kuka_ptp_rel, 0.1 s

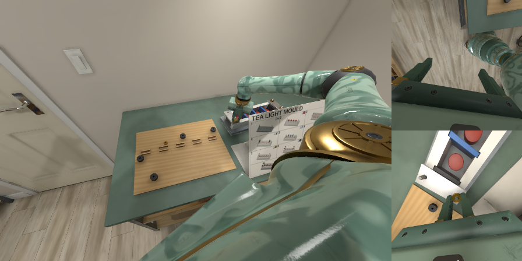R joints 76 82 -96 91 105 -77 94, 384 -543 964, 4 -5 -100, -88 -48 -1, 19. L joints 106 68 -84 127 148 -125 60, 344 290 1197, 0 0 -100, -70 -72 0, 110. Torso joints 430. Base. Head -37 49. Camera 100 -48 1465, 53 -40 -75, -60 -80 0

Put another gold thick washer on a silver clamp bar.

R: PTP_REL {A1 -0.25, A2 -0.18, A3 -0.09, A4 -0.06, A5 -0.24, A6 0.40, A7 0.05}
R: GRIP(0.5)
